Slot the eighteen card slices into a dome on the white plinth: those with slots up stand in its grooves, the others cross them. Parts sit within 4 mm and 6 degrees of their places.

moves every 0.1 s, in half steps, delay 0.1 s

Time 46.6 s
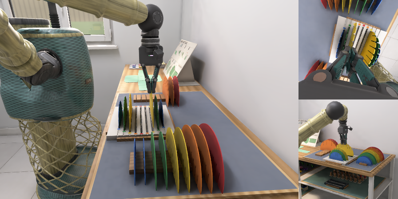C523 R500553406500600496400500494002e398470349

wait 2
R500506500
R498512501
R499516503
R499516506
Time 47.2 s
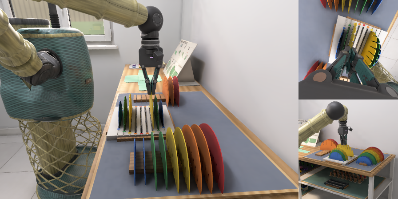C523 R499555406500600496400500494002e398471348

R499512510
R500506514
R500508507503500501500
R501512497506500501500
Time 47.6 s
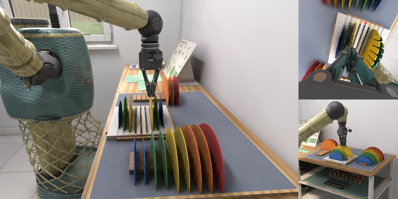C523 R499557408500600496400500494002e399470349

R500514493507500500500
R500512493504500500500e496520486
hold
R500500500500500500500
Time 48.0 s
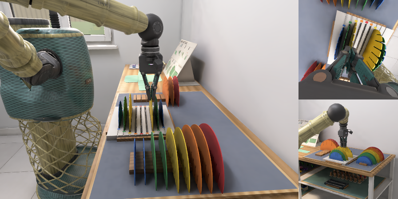C523 R499560406500600500400500494002e399474347

hold
R500500500
R500500500500500500510
R500500500500500500507
hold
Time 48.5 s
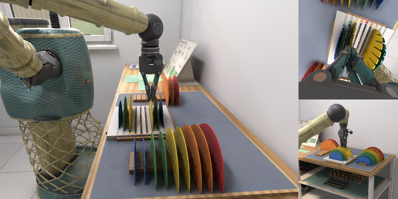C523 R499560406500600501400500494008e399474346

hold
hold
hold
R501472502
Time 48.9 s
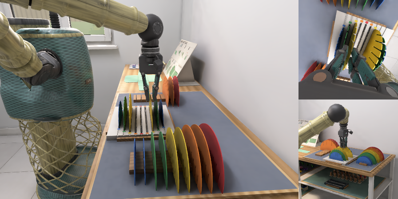C523 R499560406500600501400500494013e399474346

R503448512
R513446546e520468528
R524464582498500501500e550462544
R533478600e563458557
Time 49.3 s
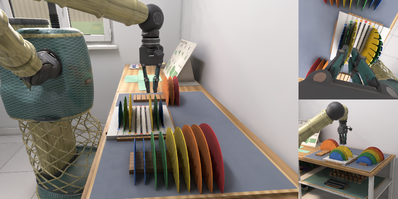C523 R500552410500600501400500494013e400470349

R533484604e566460562
R531488604e567464564
R531494604e565470565
R533498604e566476567
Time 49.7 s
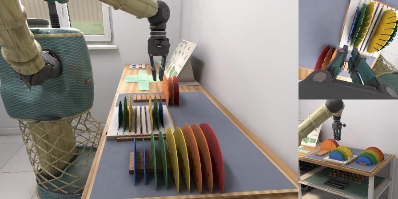C523 R507548432500600499400500494013e414461363

R533498604e566478570
R532502606e564482571
R530508599e561488570
R523518578e552496555
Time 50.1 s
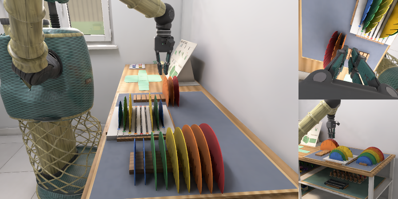C523 R514548455499600499400499494013e428456379

R516524551e537502536
R508520523e520504516
R503512508e508504502
R500506500e503504498
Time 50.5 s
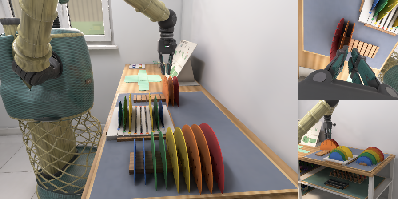C523 R518552467499600499400499494013e437455388

R500502500e501502497
hold
hold
hold
R502516499
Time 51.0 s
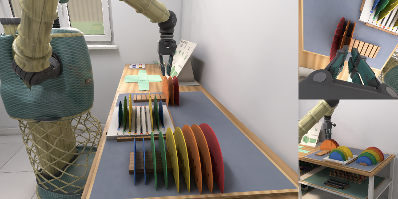C523 R518553467500600500400500494013e437456387

R503530498
R502532499
R500524500e509510499
R498514501e506508498
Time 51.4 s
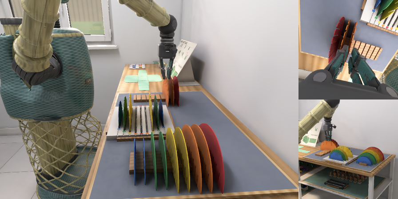C523 R519558467500600500400500494013e439457388

R498506501e502502499
R498502501
hold
hold
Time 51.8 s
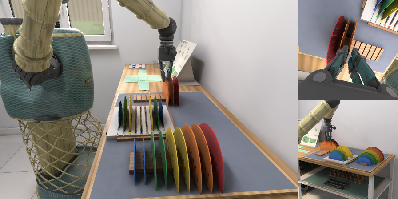C523 R518560467500600500400500494013e440458387

R500500500500500500487
hold
hold
hold
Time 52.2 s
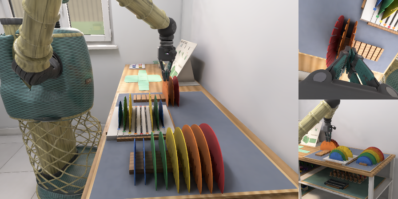C523 R518560467500600500400500494001e440458387

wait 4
R500472500
R499442498e479484497
R491414489e464480488
R484404475e449476480
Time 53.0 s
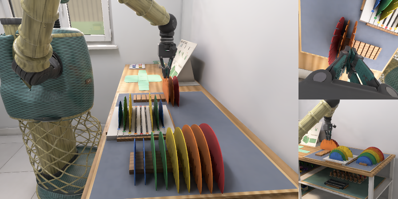C523 R518554467500600500400500494002e437456387

R474406455e439480468
R465418437498500501500e432486456
R457438421e426496447
R453454411e424504440
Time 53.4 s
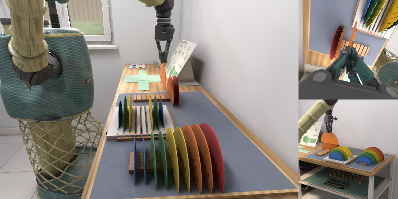C523 R513535457500600500400500494002e424452380

R448468407496500500500e423512435
R447482406e424520437
R448498403e423528435
R447510401e425536434
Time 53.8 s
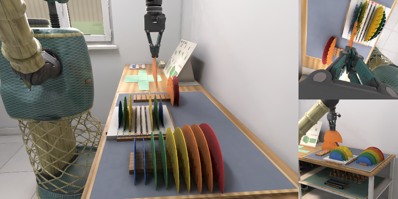C523 R502527438501600498400501494001e407454366

R448524403497500502500e429544434
R449538409e434550438
R453554416e442554442
R460566426497500499500e451554448
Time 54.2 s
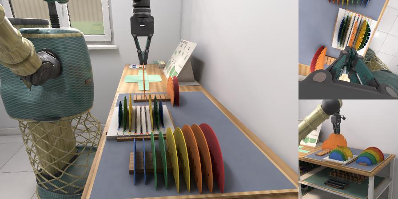C523 R491531417500600498400500494002e391464352

R473572451e471546462
R487570475e492532477
R496554490e502520489
R497534495e503512493
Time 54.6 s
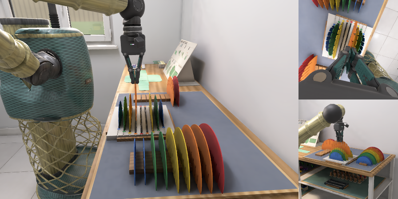C523 R485546406501600497400500494002e384474343

R497518499e502508496
R498510501
R501506502
R500504500
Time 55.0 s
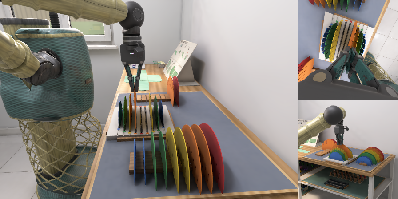C523 R484551405501600496400500494002e384476342

hold
hold
hold
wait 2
R499506503
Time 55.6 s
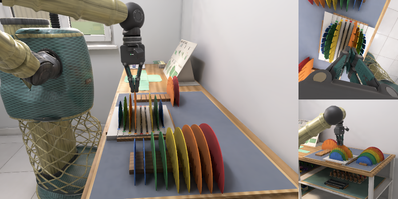C523 R484552405501600496400500494002e385476342

R500512504501502502500
R502516506
R502516506
R499512510
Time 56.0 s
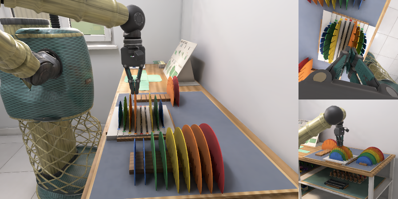C523 R485554405500600497400499495002e386476342

R499508513
R500508507502500499500
R500510500504500500500
R500512496507500500500e495524484
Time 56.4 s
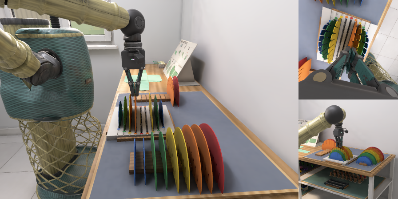C523 R484557407500600496400500494002e387475342

R500512493
R502508496503500501500
R500502500
hold
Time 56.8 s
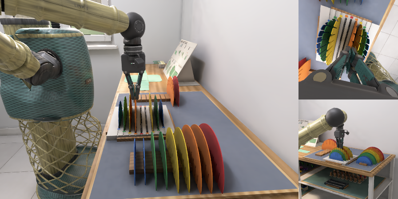C523 R485559406500600500400500494002e386479340

hold
R500500500500500500510
R501500502500500500507
hold
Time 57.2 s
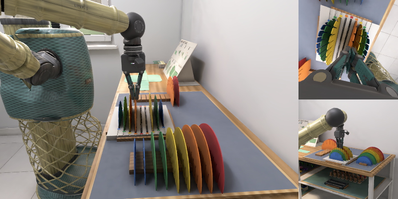C523 R484559406500600500400500494004e386479340

hold
hold
hold
hold
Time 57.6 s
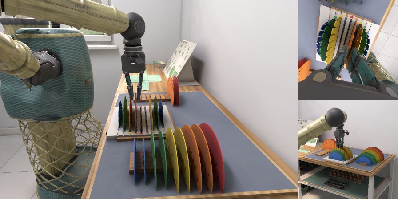C523 R485559406500600500400500494013e386479340

R500472500
R503448505
R521448536e524466527
R541464569e561454544
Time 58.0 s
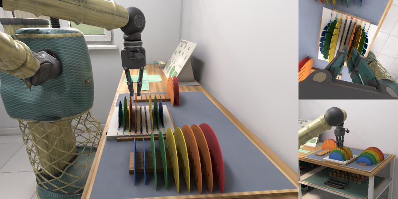C523 R485554406500600500400500494013e385477341

R556480585e580448555
R557490589e585452559
R557494589e585460562
R559498588e581466564
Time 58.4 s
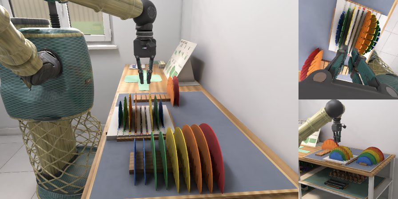C523 R495548422499600500400499494013e401466352

R558500591e582472566
R558500591e581478567
R558502591e579482568
R560504590e576488570
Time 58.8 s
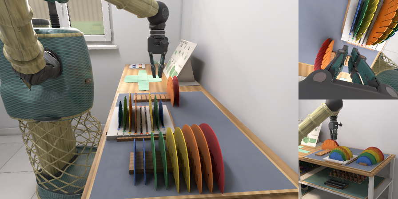C523 R508548442499600500400499494013e419460367

R558506591e575492573
R555510586e571498571
R544516569e557502556
R532520546e543506537
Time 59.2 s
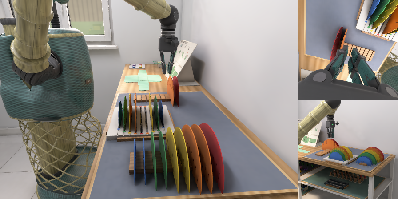C523 R520549461499600500400499494013e435458383

R516518521e522506517
R504514507e509504504
R500506500e501502497
Re499500498
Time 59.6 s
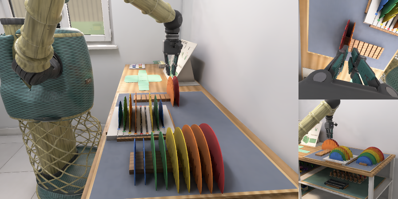C523 R525553467499600500400499494013e441459388

hold
hold
R502516499
R502530499
